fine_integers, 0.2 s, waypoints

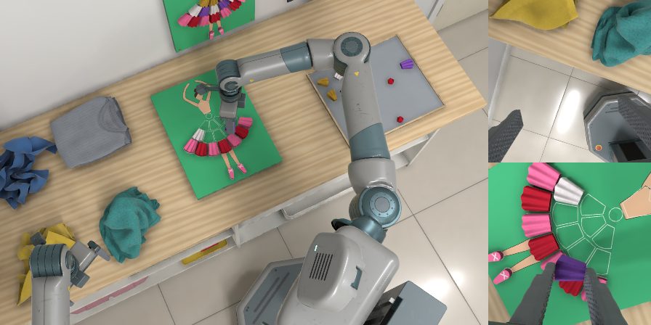R 584 -305 886, -8 12 -99, 48 -87 -14, 40. L 561 323 1104, 0 0 -100, 0 -100 0, 128. Base. Camera 118 228 2479, 21 -27 -94, -81 -59 -1
58445,-30468,88579,-29096,-7499,679,3958,56072,32324,110387,-31404,-17,29,12800,0,0,0

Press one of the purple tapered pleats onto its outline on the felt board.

62651,-25619,87549,-28633,-9332,716,3377,56078,32363,110365,-31418,-17,18,12800,4,4,-1
